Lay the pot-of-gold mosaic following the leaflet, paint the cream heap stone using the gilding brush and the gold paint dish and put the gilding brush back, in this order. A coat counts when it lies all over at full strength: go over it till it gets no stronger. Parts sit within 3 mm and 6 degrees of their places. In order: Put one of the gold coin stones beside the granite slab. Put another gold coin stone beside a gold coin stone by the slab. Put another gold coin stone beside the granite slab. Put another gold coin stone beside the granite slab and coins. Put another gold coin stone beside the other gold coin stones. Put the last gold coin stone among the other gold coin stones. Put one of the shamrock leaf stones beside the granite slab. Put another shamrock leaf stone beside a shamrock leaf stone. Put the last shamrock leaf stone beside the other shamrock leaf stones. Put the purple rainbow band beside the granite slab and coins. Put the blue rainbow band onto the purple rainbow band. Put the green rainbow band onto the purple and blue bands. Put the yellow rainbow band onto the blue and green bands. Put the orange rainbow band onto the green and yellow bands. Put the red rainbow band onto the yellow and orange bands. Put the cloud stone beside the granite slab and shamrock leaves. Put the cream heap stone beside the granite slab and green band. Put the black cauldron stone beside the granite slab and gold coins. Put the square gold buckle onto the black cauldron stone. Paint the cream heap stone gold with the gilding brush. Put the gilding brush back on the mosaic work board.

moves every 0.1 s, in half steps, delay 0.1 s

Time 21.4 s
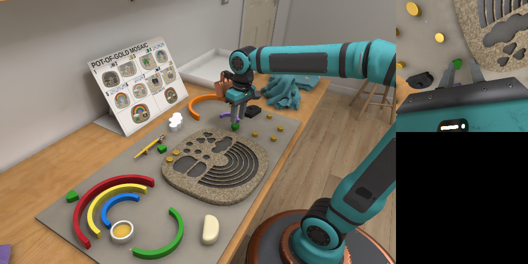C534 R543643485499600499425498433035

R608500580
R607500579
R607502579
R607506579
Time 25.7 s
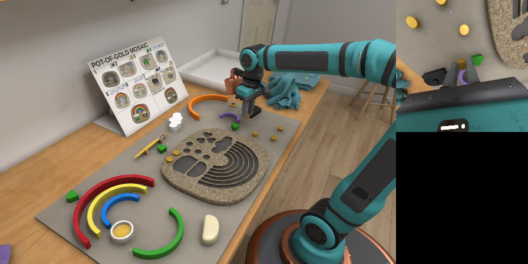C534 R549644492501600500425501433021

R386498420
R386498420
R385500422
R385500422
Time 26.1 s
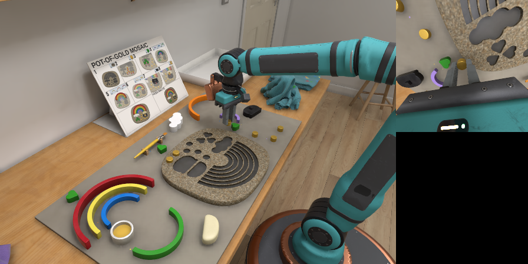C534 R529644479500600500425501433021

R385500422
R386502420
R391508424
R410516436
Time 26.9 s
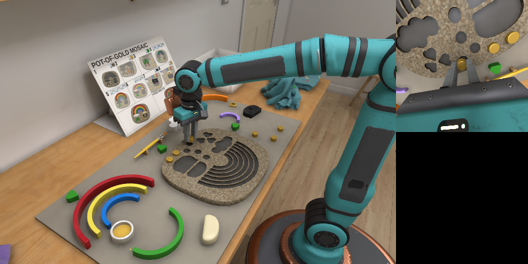C534 R496647457500600500425500433021

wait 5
R503498500
hold
hold
R501502501
R504504501
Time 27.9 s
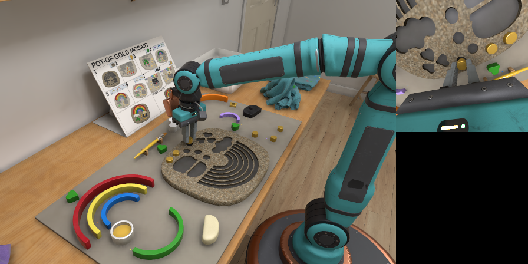C534 R496648456500600500425499433021

R504510501
R504512501
R503516500
R503516500
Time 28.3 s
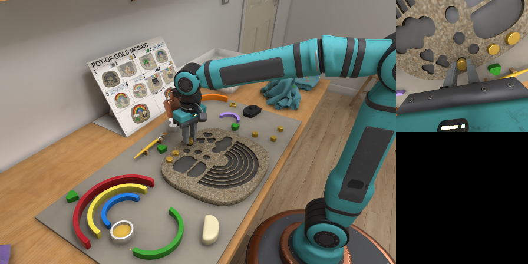C534 R496649456500600500425499433021

R501510499
hold
hold
R503498500500500500510
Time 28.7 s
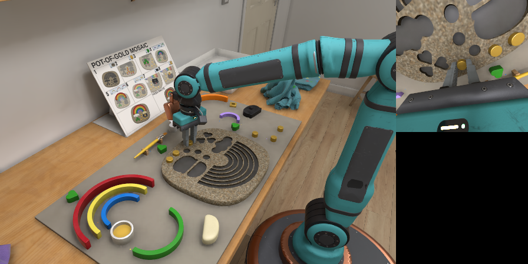C534 R496652456500600500425500433021

R503498500499500501507
hold
hold
hold
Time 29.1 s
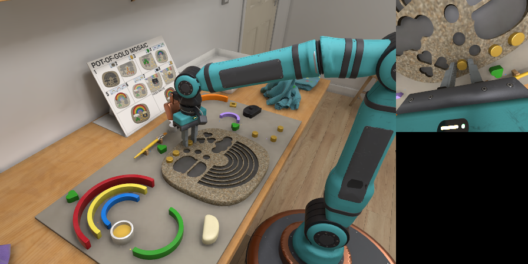C534 R496652456499600499425499433028

hold
R501476499
R509456502
R546446514
R590458532
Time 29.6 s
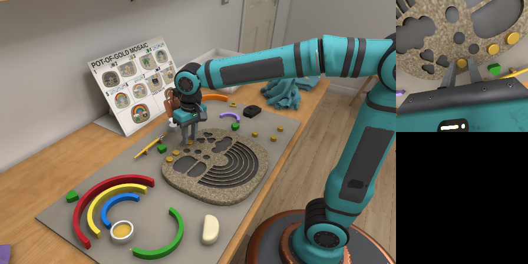C534 R497647457499600499425499433028

R626474542
R637484547501500499506
R639492549501500499500
R639496549
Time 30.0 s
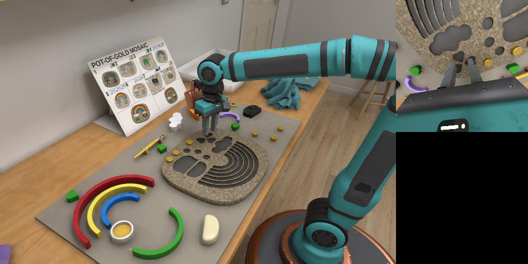C534 R517643464499600499425499433035

R637500547
R637500547
R637504547
R633510546
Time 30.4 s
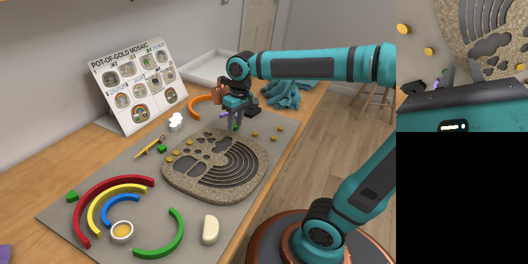C534 R540643472499600499425498433034

R610522536
R577528525
R542524513
hold
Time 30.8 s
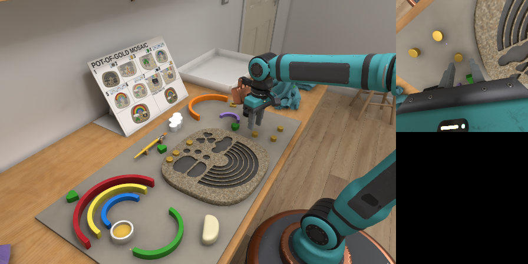C534 R557647478499600499425498433034

hold
hold
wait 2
R501514499
R501528499
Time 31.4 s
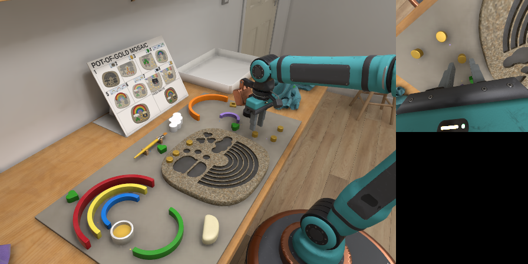C534 R559648479500600499425499433034

R501540499
R501538499
R503526497
R501512499
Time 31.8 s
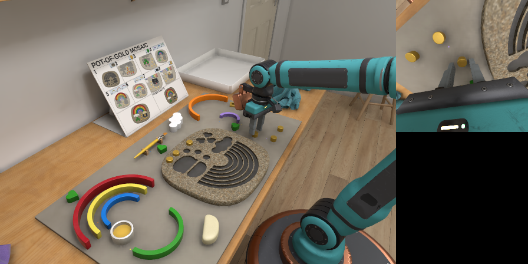C534 R559653479500600499425499433034

hold
hold
R501498499500500500466
hold
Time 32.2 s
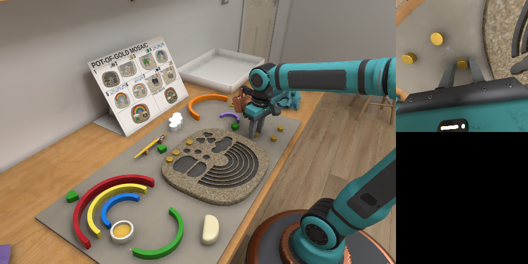C534 R559655479500600499425499433034

hold
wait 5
R500498497
hold
hold
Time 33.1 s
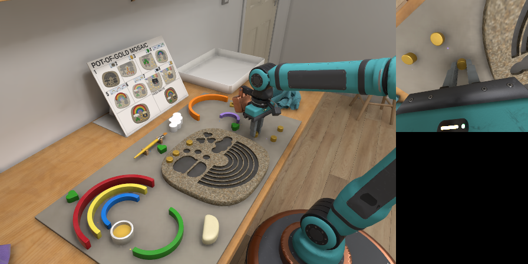C534 R559655478500600499425499433022

hold
R501474499
R497452495
R463438475
R425444452
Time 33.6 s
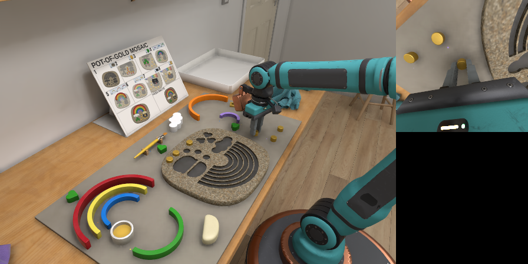C534 R558652478500600499425499433021

R393462434
R381476426
R379488425
R381494426
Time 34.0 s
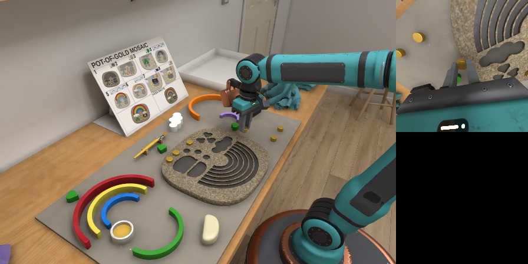C534 R543644469500600500425501433022

R383498427
R383502427
R382504427
R387508429
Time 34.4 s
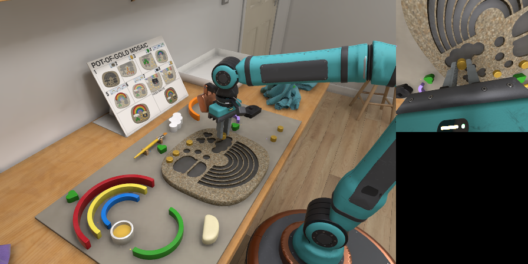C534 R523644457500600500425500433021

R407514442
R432520456
R463516475
hold
